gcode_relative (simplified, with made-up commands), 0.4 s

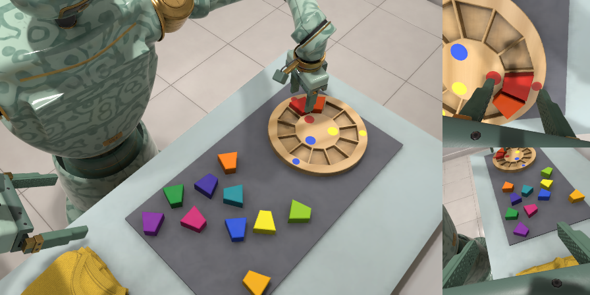R 444 -187 1012, 8 77 -63, 100 -6 5, 110. L 447 408 840, 2 5 -100, -96 28 -1, 60. Base. Camera 825 -171 1600, -43 36 -83, 64 77 0

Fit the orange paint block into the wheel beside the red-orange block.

T2 G91 G1 X-1.8 Y-70.4 Z7.8 A6.4 B-1.9 C-3.6 S59.8
